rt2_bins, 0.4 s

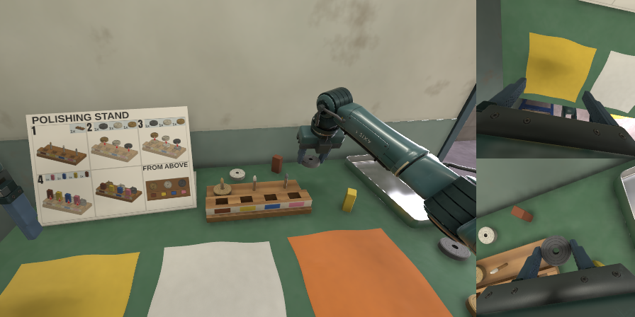R 661 -288 118, 34 -3 -94, -8 -100 1, 55. L 368 333 209, -1 0 -100, 1 -100 0, 110. Base. Head -6 31. Camera 119 -9 468, 85 -9 -52, -10 -99 0

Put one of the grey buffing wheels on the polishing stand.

0 120 179 120 127 128 143 141 128 128 128 128 128 128 0 128 128 128 128 128
